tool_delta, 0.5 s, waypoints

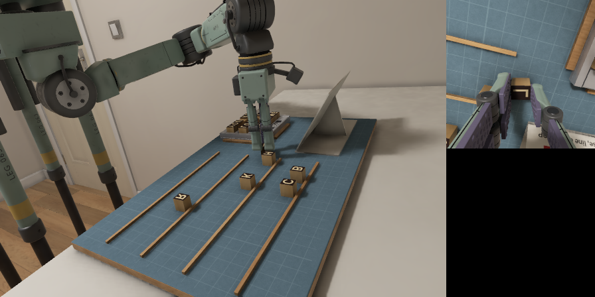R 48 238 581, 0 100 0, 31 1 95, 21. Base. Camera 295, -6 39 92, 99 16 0

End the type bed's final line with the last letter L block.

R502506470499500496490
